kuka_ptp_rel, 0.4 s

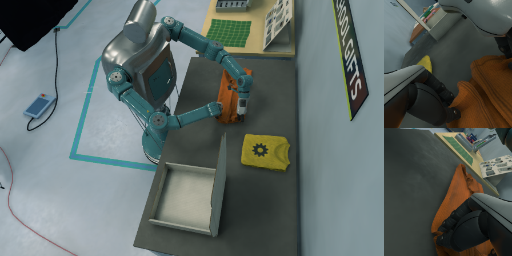R joints 77 18 -82 72 100 -60 -56, 505 5 18, 0 2 -100, -17 98 2, 0, tips 14 35 125, 22 50 126, 4 51 125. L joints 76 10 -69 45 89 -56 -46, 634 40 19, 1 -1 -100, -37 93 -2, 4, tips 15 -32 125, 21 -51 126, 4 -51 126. Torso joints 262. Base. Camera 972 -782 1230, -38 43 -82, 86 50 -13

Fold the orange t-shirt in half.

R: PTP_REL {A1 0.51, A2 0.09, A3 0.10, A4 0.82, A5 -0.13, A6 -0.25, A7 0.99}
R: GRIP(0.0)
L: PTP_REL {A1 0.31, A2 0.87, A3 -0.01, A4 1.69, A5 -0.26, A6 -0.45, A7 1.16}
L: GRIP(0.0)
L: SET_thumb({thumb_x 1.0, thumb_y -3.6, thumb_z -2.1})
L: SET_index({index_x 0.1, index_y 1.7, index_z -1.1})
L: SET_middle({middle_x 0.0, middle_y 1.4, middle_z -1.0})
